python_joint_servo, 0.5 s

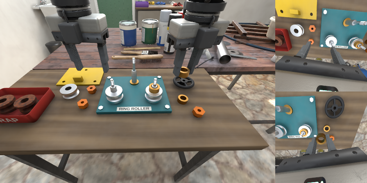R joints 116 37 -90 104 -66 99 -124, 394 -129 929, 0 0 -100, 21 -98 0, 31. L joints 117 36 -91 101 -66 100 -120, 401 127 936, 0 0 -100, -13 -99 0, 68. Torso joints 222. Base. Head 0 43. Camera 123 0 1100, 73 0 -68, 0 -100 0
right.servo_j([2.017, 0.648, -1.578, 1.818, -1.159, 1.734, -2.156])
right.gripper.move(0.031)
left.servo_j([2.034, 0.629, -1.589, 1.770, -1.146, 1.739, -2.101])
left.gripper.move(0.068)
torso.move(0.222)
base.move(0.000, 0.000, 0.000)
head.move(-0.001, 0.752)

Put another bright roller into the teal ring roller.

right.gripper.move(0.000)
left.servo_j([1.932, 0.920, -1.623, 1.813, -1.296, 1.747, -2.467])
left.gripper.move(0.071)
